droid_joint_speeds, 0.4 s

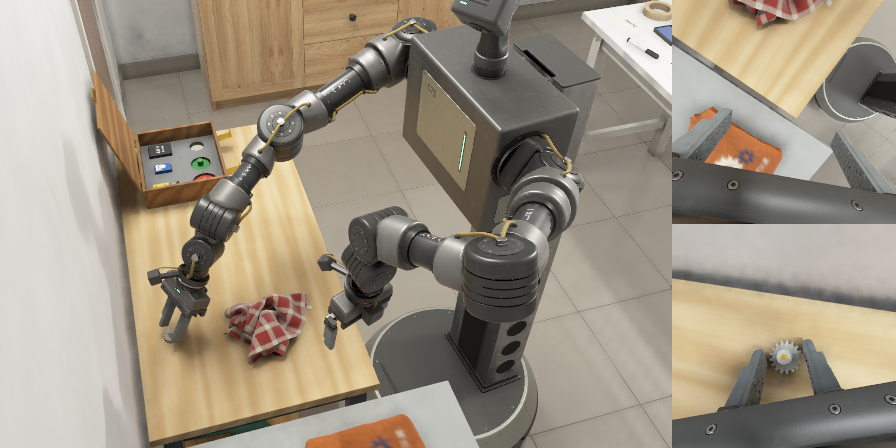R joints 79 -9 -117 31 -40 -2 -57, 759 -11 829, 50 15 -85, 29 -96 0, 41. L joints 118 43 -122 127 -60 8 -83, 441 253 1000, 4 -14 -99, -96 -27 0, 110. Torso joints 750. Base. Camera 802 1008 2111, -28 -65 -71, -92 39 1

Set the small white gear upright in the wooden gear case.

[0.00, -0.01, 0.00, -0.02, 0.00, 0.01, -0.01, 1.00, 0.00, 0.00, 0.00, 0.00, 0.00, 0.00, 0.00, 0.00, 0.000, 0.000, 0.000, 0.000]
